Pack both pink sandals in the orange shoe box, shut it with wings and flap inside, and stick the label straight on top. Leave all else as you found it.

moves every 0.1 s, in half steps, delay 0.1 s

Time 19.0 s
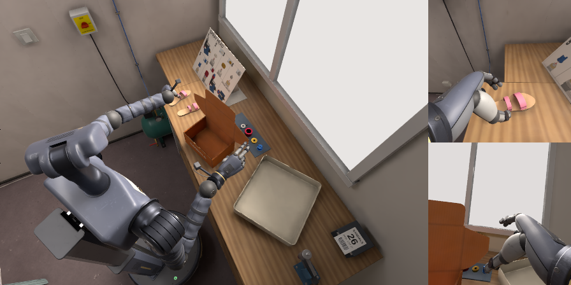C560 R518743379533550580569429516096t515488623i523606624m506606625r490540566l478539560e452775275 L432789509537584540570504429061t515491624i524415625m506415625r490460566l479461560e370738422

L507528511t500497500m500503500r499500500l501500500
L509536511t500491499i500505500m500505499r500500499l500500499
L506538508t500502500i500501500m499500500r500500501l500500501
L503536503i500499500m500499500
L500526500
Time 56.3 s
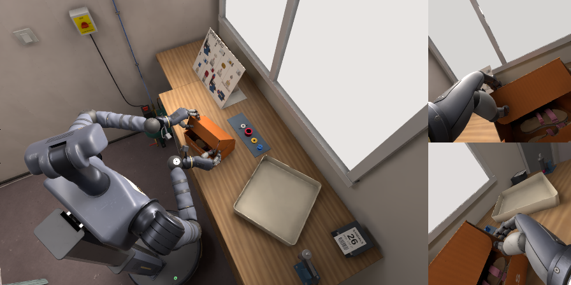C560 R495772394556535575579506438004t514537625i524555625m506556626r490543556l478542551e466773300 L467756430559578519440559446038t516481624i524428626m506428625r490459563l479461558e344734422

Rr500498506l501498505 Lt499501500r500500501
Rr500498504l500499503 Lm501500500
Rr500497504l501498504
Rr500498504l501499504
Rl501499503
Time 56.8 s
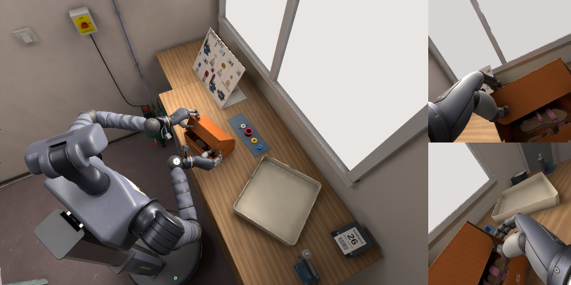C560 R495772394556535575579506438015t515532625i524562625m506561626r490540562l478540557e466773300 L467756431559578519440559446039t516482624i524429625m507428625r490459564l478461558e344734422

Rl500500502
Rr500501501
Rr500501501
R498500499t500496500i499504501m500505500r500501501
R495500496t500492500i499508501m500508500
R490498491i500507500r500500501
R483498482
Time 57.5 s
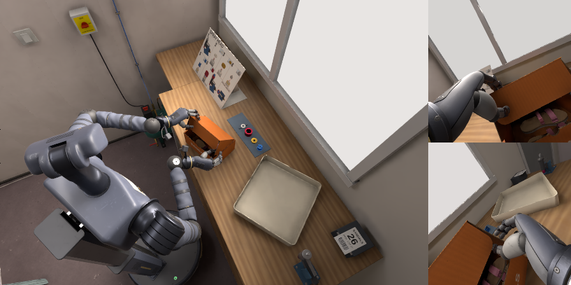C560 R494772394556535575579506438026t515527625i523567626m506567626r490540565l479539559e465773299 L467756431559578519440559446039t517482624i524429625m507428625r490459564l478461558e344734422

R476498475 L500502500501500498500
R476496469497498497500 L497508497504500495500
R480494466492494493500 L491514495509498490500
R491492463485488487500 L488522492515498486500
R506488464480482479500e547496454 L485530489519498481500
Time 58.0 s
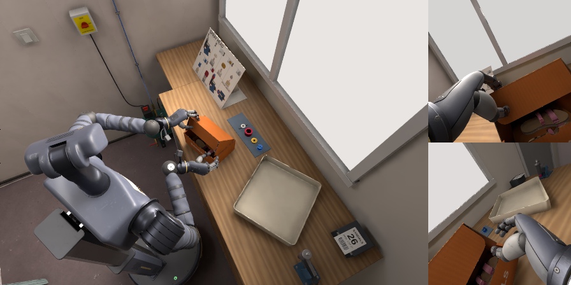C560 R489771386555537575581500441030t515524625i524569625m506569626r490540566l479539559e465774291 L466758430563574523443564449039t517482624i524429626m507428625r490459564l478461558e341739418

R518486466471476472500e566488448 L483538488522498478500
R526486466468472469500e574482442 L485542487522500478500
R528486465466472468500e577474439 L487540487521500480500e485552438
R528486465466472468500 L489534490518500483500
R525486470470474471500 L494526494513500487500
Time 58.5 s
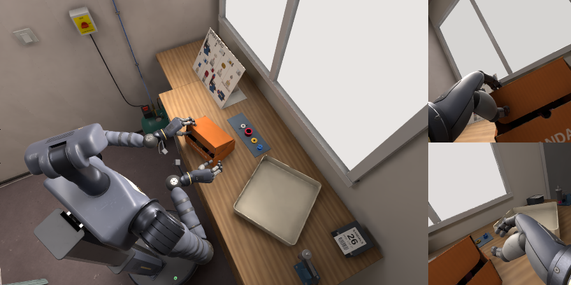C560 R494767376547544576587463467030t515524625i524569625m506569626r490540566l479539559e485769275 L462766427575555536458582462039t517482624i524429626m507428625r490459564l478461558e336753402

R521490475476478475500 L497518495509500492500
R514492483483486482500
R508494490489492490500 L500502500501500498500
R503498497495496496500
hold
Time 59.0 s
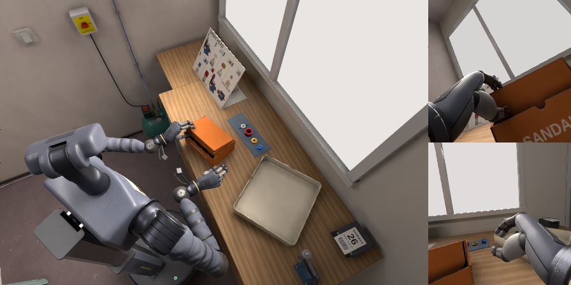C560 R498765370544550574582444489030t515524625i524569625m506569626r490540566l479539559e494763267 L462769426578549539462586467039t516482624i524429626m507428625r490459564l478461558e336755399

hold
R503500499 L499500502499500502500
R512498496500504506500 L499500502496500507500t499500500
R525498487499508515500 L498498499494502513500t500501500i500499500
R546496475498516525500e516488489 L494496498486504523500t500502500i500498500m500498500
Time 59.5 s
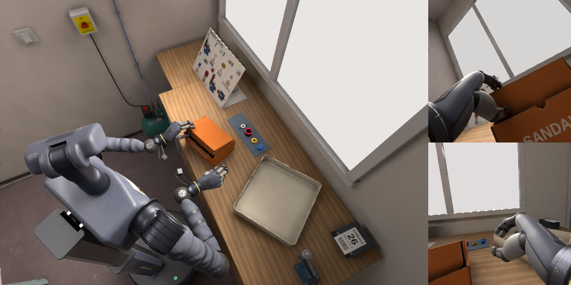C560 R500765370543552574584447487030t515524625i524569625m506569626r490540566l479539559e494762266 L462769426576553538459584465039t517483624i524428626m507428625r490459564l478461558e335754401

R567494463495522534500 L491496495481504532500t499503500i500497500m500497500
R587492453494524544500 L488504492482506534500t499504500i500496500m500496500
R601494443494526551500e538462466 L485518489485506533500t499504500i500493500m500494500
R607492438493526548500e546450462 L485530487493504523500t499501500m500495499r500500501l500500501
R607494436490522543500e545442454 L487538489503504509500t499499500i499497499m499497499
